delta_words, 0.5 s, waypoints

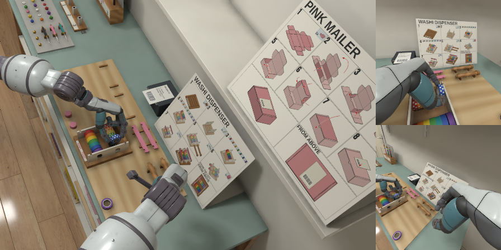R 87 1093 599, -24 95 20, 64 0 77, 26, tips 21 35 153, 30 81 155, 6 81 155. L -74 1294 915, 27 83 -49, -88 0 -48, 19, tips 21 -30 153, 23 -85 155, 9 -55 79. Base. Camera 1388, 12 79 61, 99 -16 0

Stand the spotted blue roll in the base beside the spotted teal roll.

R right 1 tipaway 0 open 1t500500500i500500500m500500500 L left 1 down 36 away 1 tipaway 2 tipleft 1 close 15t501486497i502514497m500500500 B500500500
